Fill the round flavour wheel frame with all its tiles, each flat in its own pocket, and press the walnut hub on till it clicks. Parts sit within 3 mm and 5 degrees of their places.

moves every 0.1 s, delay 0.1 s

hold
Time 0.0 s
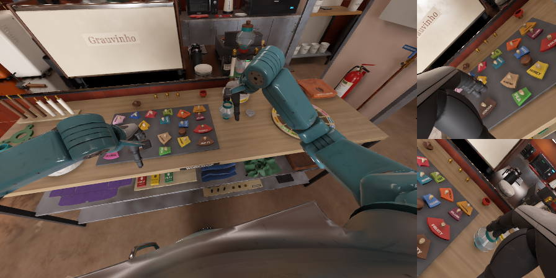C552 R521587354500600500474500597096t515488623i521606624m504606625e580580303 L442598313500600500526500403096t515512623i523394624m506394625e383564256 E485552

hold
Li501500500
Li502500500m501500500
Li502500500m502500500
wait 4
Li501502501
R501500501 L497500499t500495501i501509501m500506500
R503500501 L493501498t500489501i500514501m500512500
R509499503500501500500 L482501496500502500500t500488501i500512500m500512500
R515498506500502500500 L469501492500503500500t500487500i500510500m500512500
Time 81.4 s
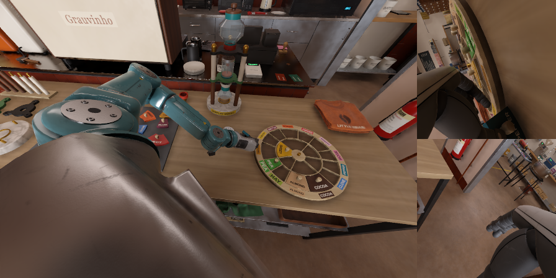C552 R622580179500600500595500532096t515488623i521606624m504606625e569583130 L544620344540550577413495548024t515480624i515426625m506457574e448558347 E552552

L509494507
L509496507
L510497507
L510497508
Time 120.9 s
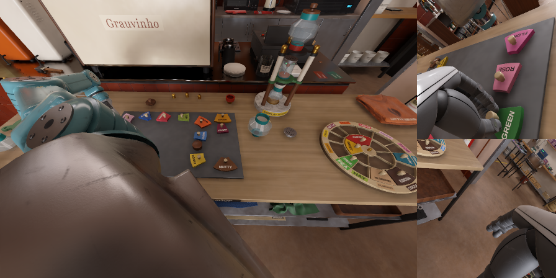C552 R622580179500600500595500532096t515488623i521606624m504606625e569583130 L394622359500600500425500566007t515466624i524444626m507444625e400550318 E552552

hold
hold
L499496500
L499491500
L500484500
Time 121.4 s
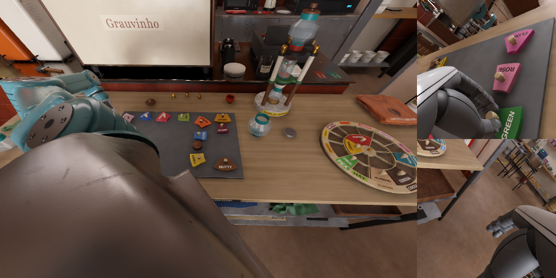C552 R622580179500600500595500532096t515488623i521606624m504606625e569583130 L394622359500600500425500566007t515466624i524444626m507444625e399550317 E552552

L501478500
L500475500
L500477500
L500482500
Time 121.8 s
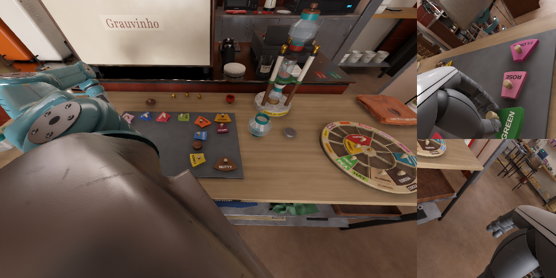C552 R622580179500600500595500531096t515488623i521606624m504606625e569583130 L394613359500600500425500566007t515466624i524444626m507444626e397546315 E552552

L500488500
L500494500
hold
hold
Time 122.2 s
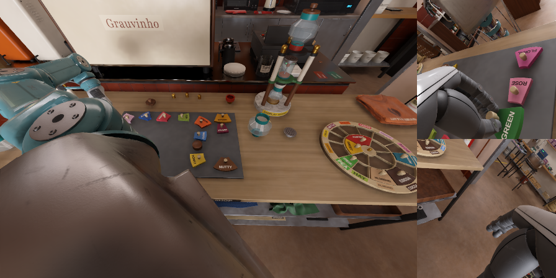C552 R622580179500600500595500532096t515488623i521606624m504606625e569583130 L394608359500600500425500566007t515466624i524444626m507444626e396544314 E552552

B501499500
B505494500
B511485501
B519474501
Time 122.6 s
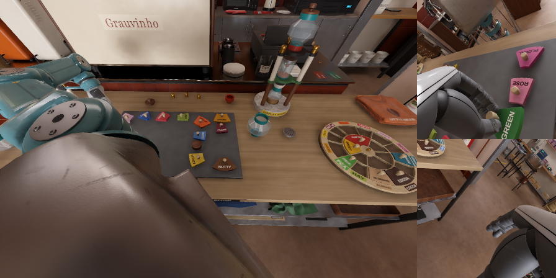C552 R622580179500600500595500531096t515488623i521606624m504606625e569583130 L394608359501600500425501566007t515466624i524444626m507444626e396544314 E552552

B527465501
B532458501
B535454501
B536452501
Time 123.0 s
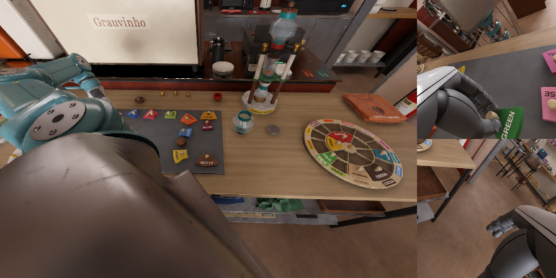C552 R622580179500600500595500531096t515488623i521606624m504606625e566583131 L394608359500600500425500566007t515466624i524444626m507444626e393544315 E552552

B536453502
B533456502
B529462501
B523470501
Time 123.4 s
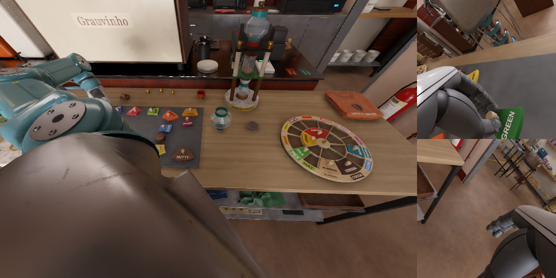C552 R621580179500600500595500532096t515488623i521606624m504606625e566583131 L394607359500600500425500566007t515466624i524444626m507444626e393544315 E552552

B516479501
B508490500
hold
hold
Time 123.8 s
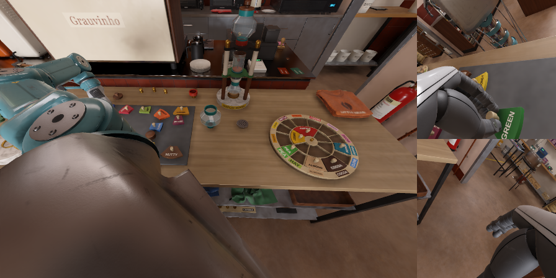C552 R621580179499600500595501532096t515488623i521606624m504606625e569583130 L394607359500600500425500566007t515466624i524444626m507444626e396544314 E552552

Li500503499m499504498
hold
hold
hold
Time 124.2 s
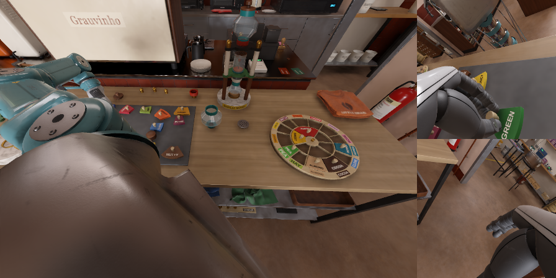C552 R622580179500600500595500532096t515488623i521606624m504606625e569583130 L394608359500600500425500566007t515466624i524444626m506444625e396544314 E552552

L500500500
L503500499
L507499496500499500500
L517500491500498500500
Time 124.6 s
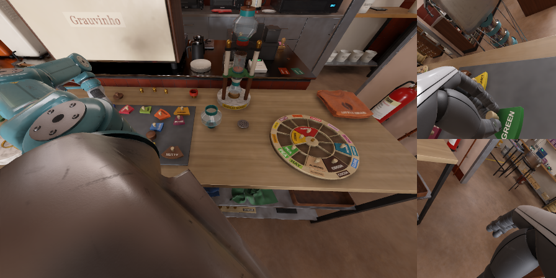C552 R622580179500600500595500532096t515488623i521606624m504606625e569583130 L395608359500600500425500566007t515466624i524444626m506444625e396544314 E552552

L529500486500497500500
L545499479500496500500
L558499474500495500500
L567499472500493499500
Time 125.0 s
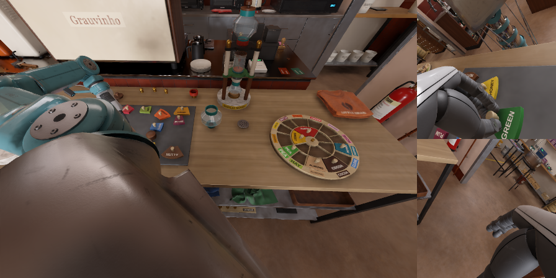C552 R622580179500600500595500531096t515488623i521606624m504606625e569583130 L409608352499600500421499562007t515466624i524444626m506444625e392544304 E552552

L571500473500493499500
L572500474500493499500
L573500475500493499500e501505501
L574500477499493498500
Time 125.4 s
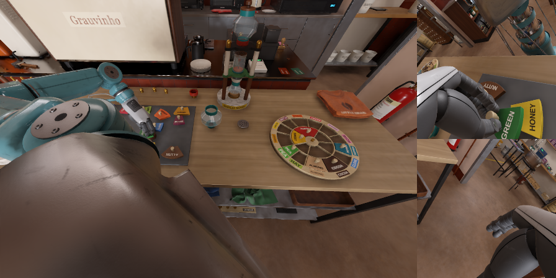C552 R622580179500600500595500531096t515488623i521606624m504606625e569583130 L439608341499600501416498554007t515466624i524444626m506444625e389544297 E552552

L574500480500493498500
L575500483500493499500
L576499484500492499500e519498543
L576499486500492499500e529498552
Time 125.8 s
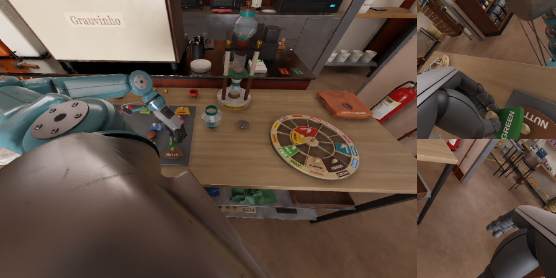C552 R622580179500600500595500531096t515488623i521606624m504606625e569583130 L470608333499600501411499545007t515466624i524444626m506444625e392544306 E552552

L576500488500493499500
L577500490500493499500
L577500492500493498500
L577500495500493498500
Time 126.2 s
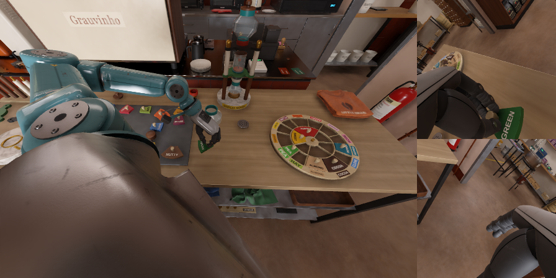C552 R622580179500600500595500531096t515488623i521606624m504606625e569583130 L502607328499600500406499535007t515466624i524444626m506444625e409541330 E552552

L578500497500493499500
L578500499500493499500e582490532
L578499501500493499500
L578499504501493499500
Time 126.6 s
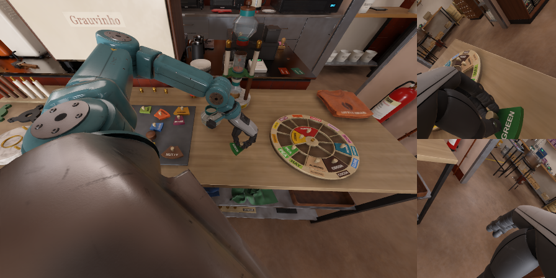C552 R622580179500600500595500531096t515488623i521606624m504606625e569583130 L534607326500600499403500526007t515466624i524444626m506444625e440538348 E552552

L578500506501492499500
L578500509501492499500e573500495
L578500510501493499500e571501488
L577500512501493499500e569505481
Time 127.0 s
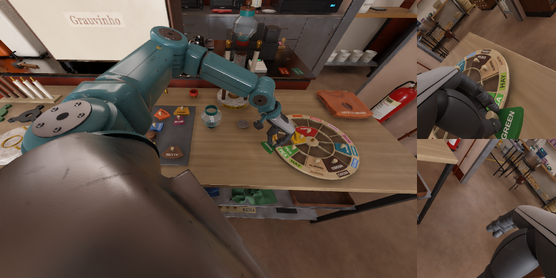C552 R622580179500600500595500531096t515488623i521606624m504606625e569583130 L567607329499600499401499515007t515466624i524444626m506444625e472537350 E552552

L575502514501493499500e566511474
L569506514501494499500
L559512513501495499500
L542516510501496499500
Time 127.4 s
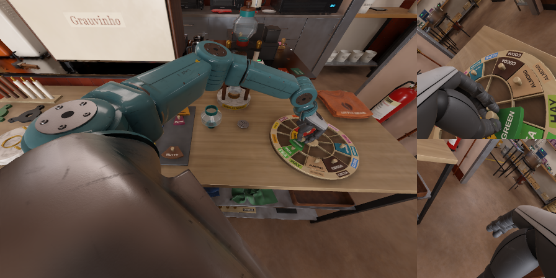C552 R622580179500600500595500531096t515488623i521606624m504606625e569583130 L596609334499600499400500506007t515466624i524444626m506444625e500542340 E552552

L527518507501497499500
L514515505
L505511502
L501506501t499493498i498504498
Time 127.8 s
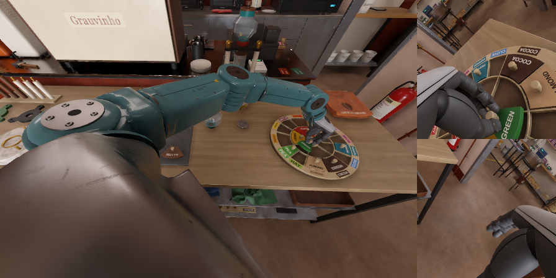C552 R622580179500600500595500531096t515488623i521606624m504606625e569583130 L606616336500600499400500503007t515466624i524444626m506444625e513550329 E552552

hold
hold
hold
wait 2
L499499501
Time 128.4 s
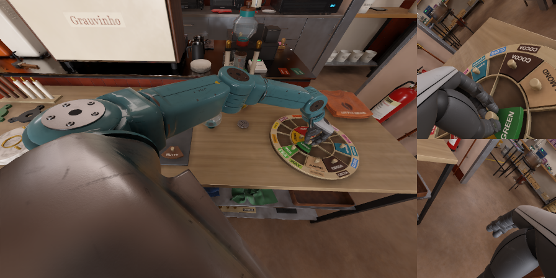C552 R622580179500600500595500532096t515488623i521606624m504606625e569583130 L606617336501600500400501503007t514466624i523444625m506444625e514551328 E552552

hold
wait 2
L501501500500499500500
L501503500
L501505500
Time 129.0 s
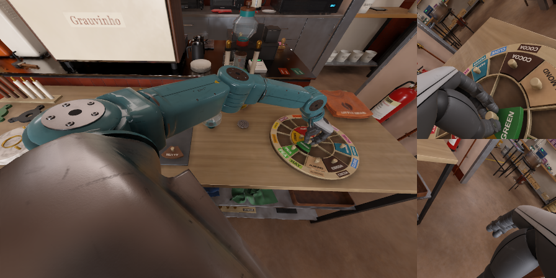C552 R622580179500600500595500532096t515488623i521606624m504606625e569583130 L606617337501600500400501502007t514466624i523444625m506444625e513551328 E552552

L500506500
L500506500
L500506500
L500505500
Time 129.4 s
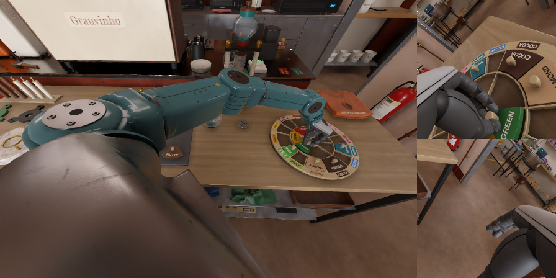C552 R622580179500600500595500532096t515488623i521606624m504606625e569583130 L606619337500600500400500502007t514466624i523444625m506444625e514553327 E552552

L500505500
L501504500
L501503500
L500502499
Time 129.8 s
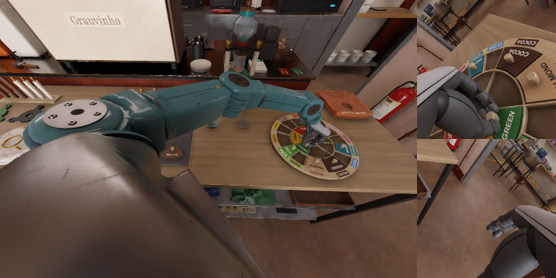C552 R622580179500600500595500532096t515488623i521606624m504606625e569583130 L607621337501600500400501502007t513466624i523444625m506444625e514554326 E552552

hold
hold
L500500500t503492498i500503499
Lt502494499m500503499
Lt500498500i500501500m500501500
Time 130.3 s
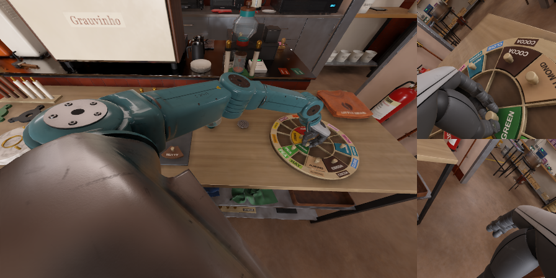C552 R622580179500600500595500532096t515488623i521606624m504606625e569583130 L607622337501600500400501502007t513466624i523444625m506444625e514554326 E552552

Lt500501500i499500500m500499500
Lt500501500i499499500m500499500
Lt500502500i500498500m500498500
Lt500502500i500497500m500497500
Lt500506500i500493500m500492500
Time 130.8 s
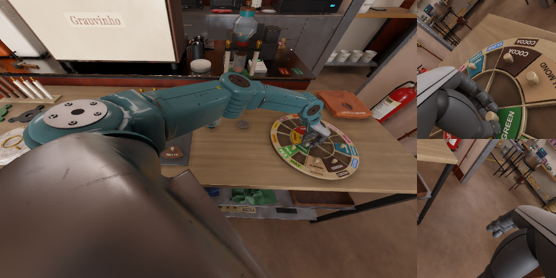C552 R622580179500600500595500532096t515488623i521606624m504606625e569583130 L607622337501600500400501502011t513468625i523442625m506443625e514554326 E552552

Lt501508500i500492500m500491500
Lt502508499
Lt503506499m501497500
Lt502500500
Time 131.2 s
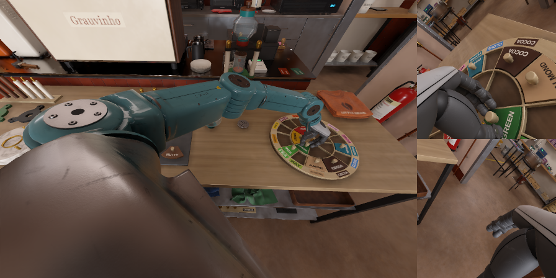C552 R622580179500600500595500532096t515488623i521606624m504606625e569583130 L607622337500600500400500502026t514475624i523434625m506434625e514554326 E552552

Lt500497501
hold
L500499500
L500498500
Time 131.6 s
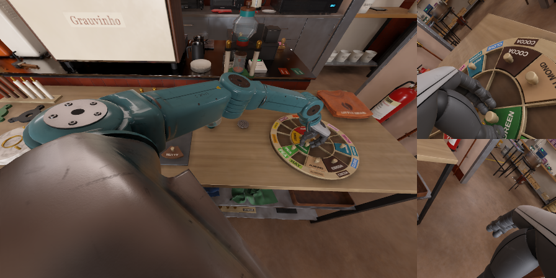C552 R622580179500600500595500532096t515488623i521606624m504606625e569583130 L607622337501600500400501502027t515475625i523433625m507433625e514554326 E552552

L500493500
L499487500
L497477501500499501500
L493467502500498501500e490474516
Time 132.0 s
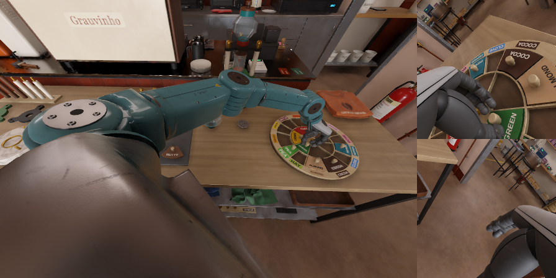C552 R622580179500600500595500532096t515488623i521606624m504606625e569583130 L606619337501600500400501502026t515474625i523433625m507433625e514553328 E552552

L482459505500496500500e477465526
L468455509500493500500e463458531
L450453513499489500500e448457534
L437455516499486500500
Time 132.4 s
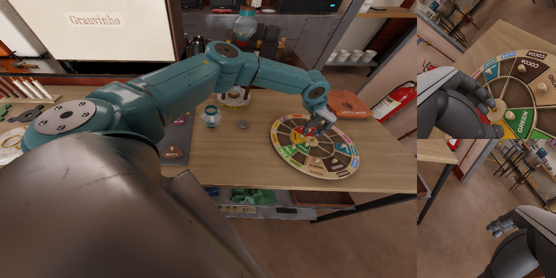C552 R622580179500600500595500532096t515488623i521606624m504606625e569583130 L599602339500600501400500496026t515474625i523433625m507433625e504538337 E552552

L429462518499484500500
L427468519500483501500
L426480520500483501500e429488511
L426490520499484501500e428498504
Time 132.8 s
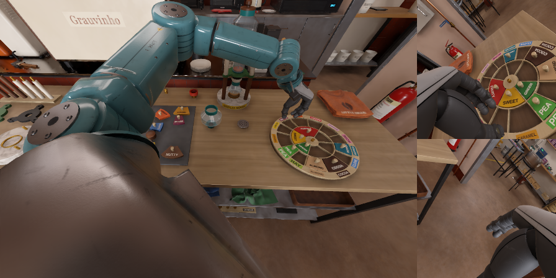C552 R622580179500600500595500532096t515488623i521606624m504606625e569583130 L570585346501600500404501474026t515474625i523433625m507433625e475525348 E552552

L425496520499484501500e428506498
L425500520500483501500
L426501520500483501500
L425500520500483501500
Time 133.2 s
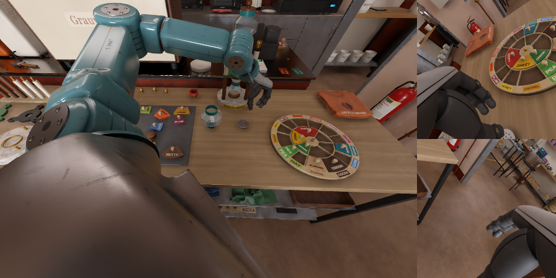C552 R621580179500600500595500532096t515488623i521606624m504606625e569583130 L539583354501600500413501451026t515474625i523433625m507433625e444527348 E552552

L424500520500483501500
L425500521500483501500
L425501521500483502500
L425501521500483502500e456533457
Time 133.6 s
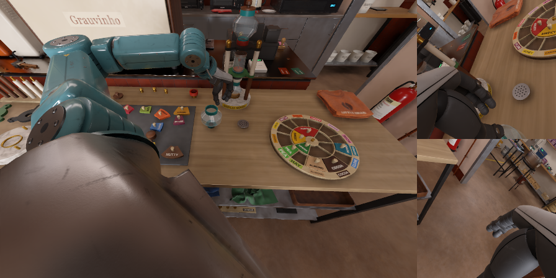C552 R622580179500600500595500532096t515488623i521606624m504606625e569583130 L508583362502600500427501431026t515474625i523433625m507433625e417539336 E552552

L424501521500483501500
L425501520499483501500
L424501520499483502500e476521458
L424500520500483501500e483519462
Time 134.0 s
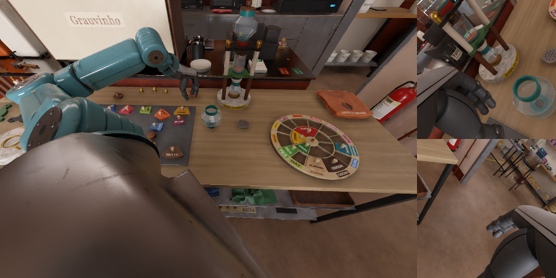C552 R622580179500600500595500532096t515488623i521606624m504606625e569583130 L477583371501600500446501416026t515474625i523433625m507433625e400552317 E552552

L424500520500483501500e486513466
L425500520500483501500e490508473
L425500520500483501500e493505479
L425500520500483501500e495502485
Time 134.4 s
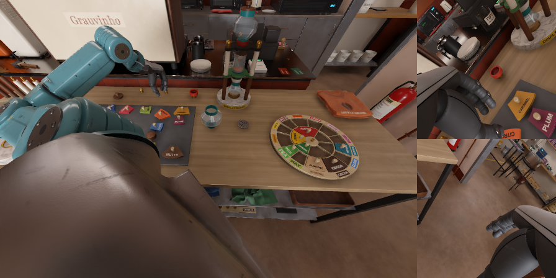C552 R622580179500600500595500532096t515488623i521606624m504606625e569583130 L445583379501600500469500405026t515474625i523433625m507433625e394558303 E552552

L426500520500483501500e496500489
L426503520501483501500e498499495
L426510520501484501500e499498499
L426519520500484501500e501499504
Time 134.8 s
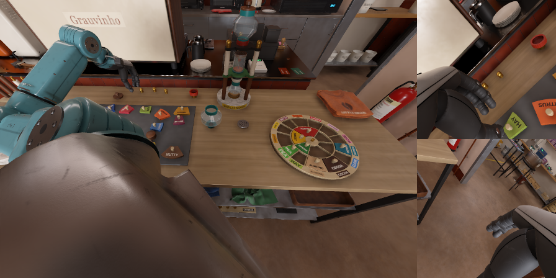C552 R622580179500600500595500532096t515488623i521606624m504606625e569583130 L413583387501600500493500400026t515474625i523433625m507433625e392559298 E552552

L426529520500483501500e504502510
L428536520500483502500
L434541518501485502500
L443543516501487501500
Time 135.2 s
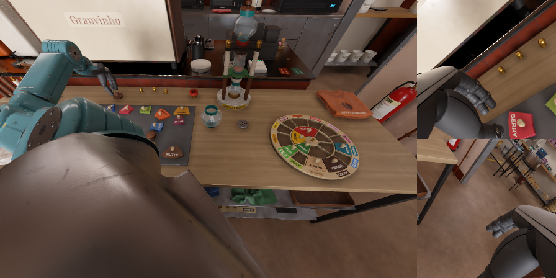C552 R622580179500600500595500532096t515488623i521606624m504606625e569583130 L382595395501600499517499401026t515474625i523433625m507433625e393559302 E552552

L459540512501491501500
L475535508500494502500
L488526505
L495517502501499501500
